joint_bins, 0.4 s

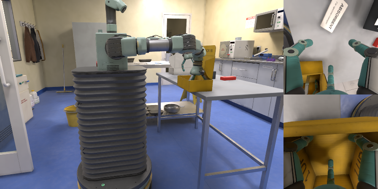R joints 94 9 -104 65 -109 95 62, 589 -36 817, -1 1 -100, -80 60 1, 103, tips 0 -60 147, 51 29 147, -51 29 146. L joints 100 27 -101 52 -112 94 32, 693 272 914, 21 -2 -98, 79 60 16, 105, tips 0 60 147, 53 -30 147, -53 -31 147. Torso joints 261. Base. Camera 9 -1133 1071, 17 95 -25, 98 -17 -1

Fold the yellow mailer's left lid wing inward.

128 128 128 129 128 128 129 184 128 128 128 128 128 128 128 128 128 133 146 128 191 120 131 182 189 128 128 128 128 128 128 128 128 128 128 128 128 128
